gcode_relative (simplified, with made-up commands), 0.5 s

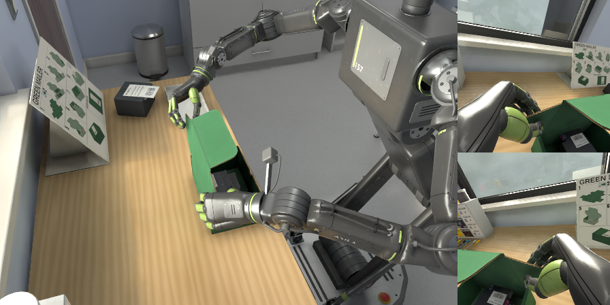R 547 -154 980, 8 77 -63, 100 -4 9, 15, tips 15 30 124, 21 61 126, 4 60 125, -13 62 121, -28 63 109. L 551 138 979, 3 -77 -64, -100 3 -8, 12, tips 15 -33 125, 21 -59 126, 4 -61 125, -12 -59 122, -28 -63 109. Base. Camera 684 717 1641, -21 -72 -66, -96 29 -1

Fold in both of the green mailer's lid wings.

T1 G91 G1 X0.0 Y0.0 Z0.0 A0.0 B0.0 C0.0 S0.0
T1 M100 (thumb) 0.2 6.2 0.1
T1 M100 (index) 0.0 -7.5 0.2
T1 M100 (middle) 0.0 -8.0 0.2
T1 M100 (ring) 0.0 -7.9 0.1
T1 M100 (little) 0.0 -8.2 0.0
T2 G91 G1 X0.0 Y0.0 Z0.0 A0.0 B0.0 C0.0 S0.0
T2 M100 (thumb) 0.2 -3.9 0.2
T2 M100 (index) 0.0 5.6 0.2
T2 M100 (middle) 0.0 8.1 0.1
T2 M100 (ring) 0.0 5.8 0.1
T2 M100 (little) 0.0 8.1 0.1
